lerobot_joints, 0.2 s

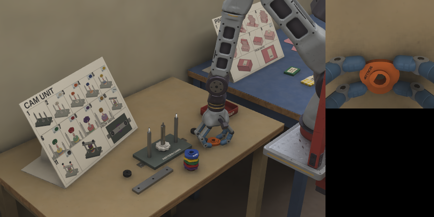R joints -33 36 136 0 8 -31, 599 202 777, 0 0 -100, 44 90 0, 32, tips 19 -24 130, 18 24 130, -18 24 130, -18 -25 130. Torso joints 394. Base. Camera -291 1374 1746, 61 -62 -49, -71 -70 1
{"j1.pos": -33.0, "j2.pos": 35.6, "j3.pos": 136.3, "j4.pos": -0.1, "j5.pos": 8.3, "j6.pos": -30.6, "grip.pos": 26, "thumb_x.pos": 19.0, "thumb_y.pos": -24.3, "thumb_z.pos": 129.9, "index_x.pos": 18.4, "index_y.pos": 24.0, "index_z.pos": 130.0, "middle_x.pos": -18.4, "middle_y.pos": 24.4, "middle_z.pos": 130.0, "ring_x.pos": -18.4, "ring_y.pos": -24.7, "ring_z.pos": 130.1, "t1.pos": 393.9, "forward.pos": 0.0, "left.pos": 0.0, "turn_left.pos": 0.0}

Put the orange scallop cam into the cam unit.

{"j1.pos": -32.9, "j2.pos": 35.1, "j3.pos": 136.5, "j4.pos": 0.2, "j5.pos": 8.8, "j6.pos": -30.9, "grip.pos": 13, "thumb_x.pos": 18.9, "thumb_y.pos": -19.3, "thumb_z.pos": 128.0, "index_x.pos": 18.4, "index_y.pos": 12.7, "index_z.pos": 125.7, "middle_x.pos": -18.4, "middle_y.pos": 12.8, "middle_z.pos": 125.7, "ring_x.pos": -18.4, "ring_y.pos": -12.4, "ring_z.pos": 125.8, "t1.pos": 393.8, "forward.pos": 0.0, "left.pos": 0.0, "turn_left.pos": 0.0}
